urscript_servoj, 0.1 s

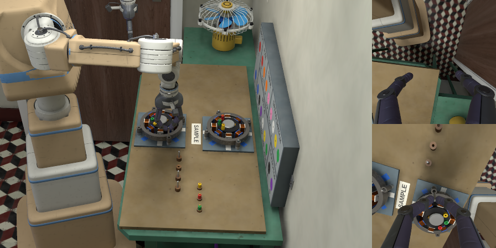R joints 95 27 -120 100 -62 -1 -17, 377 -234 924, 0 0 -100, -100 3 0, 1, tips 0 -7 147, 0 10 146. L joints 104 39 -117 117 -69 1 69, 341 272 986, 0 0 -100, 12 99 0, 89, tips 0 53 146, 0 -52 147. Torso joints 605. Base. Camera 61 -1450 2049, 22 72 -66, 96 -27 3
servoj([1.6584, 0.4691, -2.1002, 1.7455, -1.0752, -0.0163, -0.2881]) # right
rq_move(253) # right
set_thumb([0.000, -0.007, 0.147]) # right
set_index([0.000, 0.010, 0.146]) # right
servoj([1.8191, 0.6782, -2.0436, 2.0398, -1.2009, 0.0238, 1.2020]) # left
rq_move(75) # left
set_thumb([0.000, 0.053, 0.146]) # left
set_index([0.000, -0.052, 0.147]) # left
set_torso([0.605])
set_base([0.000, 0.000, 0.0000])

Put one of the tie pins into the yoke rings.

servoj([1.6565, 0.4714, -2.1007, 1.7378, -1.0720, -0.0105, -0.2970]) # right
rq_move(255) # right
set_thumb([0.000, -0.002, 0.144]) # right
set_index([0.000, 0.002, 0.143]) # right
set_thumb([0.000, 0.054, 0.146]) # left
